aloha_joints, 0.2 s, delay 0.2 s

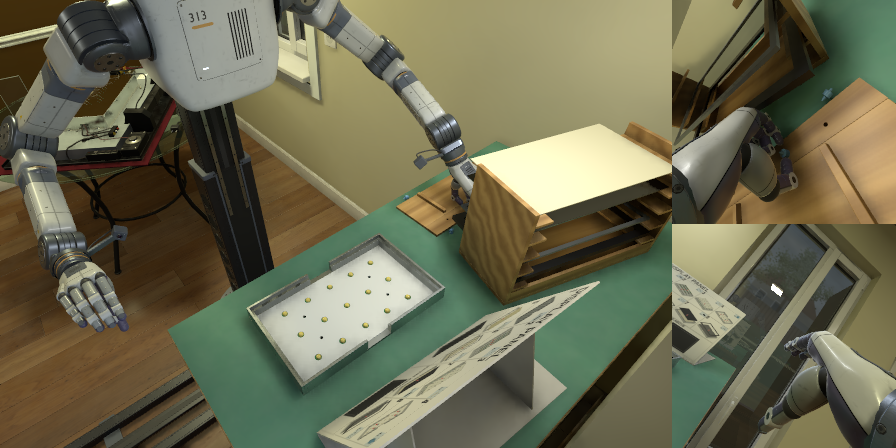R joints -42 34 20 111 10 19 28, 418 -420 172, 82 7 -57, 57 5 82, 96, tips 15 -12 123, 21 106 124, 4 106 125, -13 107 122, -28 104 102. L joints 3 50 -22 92 26 -45 24, 503 423 6, 0 14 -99, -100 1 1, 10, tips 17 -29 106, 18 -65 108, 6 -43 74, -9 -40 66, -22 -39 60. Torso joints 880. Base. Camera 993 -363 763, -60 43 -68, 62 79 -5
[0.046, 0.873, -0.385, 1.601, 0.453, -0.779, 0.416, 0.11, 0.017, -0.029, 0.106, 0.018, -0.065, 0.108, 0.006, -0.043, 0.074, -0.009, -0.040, 0.066, -0.022, -0.039, 0.060, -0.739, 0.588, 0.346, 1.930, 0.174, 0.327, 0.494, 1.00, 0.015, -0.012, 0.123, 0.021, 0.106, 0.124, 0.004, 0.106, 0.125, -0.013, 0.107, 0.122, -0.028, 0.104, 0.102, 0.880, 0.000, 0.000, 0.000]

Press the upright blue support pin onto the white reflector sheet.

[0.052, 0.920, -0.399, 1.556, 0.670, -0.679, 0.352, 0.11, 0.017, -0.029, 0.106, 0.017, -0.066, 0.107, 0.006, -0.043, 0.074, -0.009, -0.040, 0.066, -0.021, -0.039, 0.060, -0.738, 0.588, 0.346, 1.929, 0.174, 0.327, 0.494, 1.00, 0.015, -0.012, 0.123, 0.021, 0.106, 0.124, 0.004, 0.106, 0.125, -0.013, 0.107, 0.122, -0.028, 0.104, 0.102, 0.880, 0.000, 0.000, 0.000]
